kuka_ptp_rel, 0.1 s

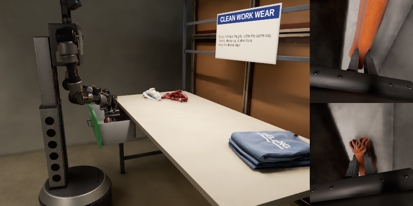R joints 2 1 -41 80 -18 -81 -41, 321 -36 707, 0 0 -100, -99 -17 0, 13. L joints -16 2 -18 96 19 -80 -81, 283 192 706, 0 0 -100, -99 -17 0, 13. Torso joints 883. Base. Camera 295 -1889 1340, 19 95 -24, 98 -19 -1

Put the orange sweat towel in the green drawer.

R: PTP_REL {A1 0.37, A2 0.03, A3 -0.46, A4 -1.27, A5 0.28, A6 1.05, A7 0.12}
R: GRIP(7.0)
L: PTP_REL {A1 0.40, A2 -0.32, A3 0.34, A4 -1.15, A5 -0.30, A6 0.23, A7 -0.09}
L: GRIP(6.7)
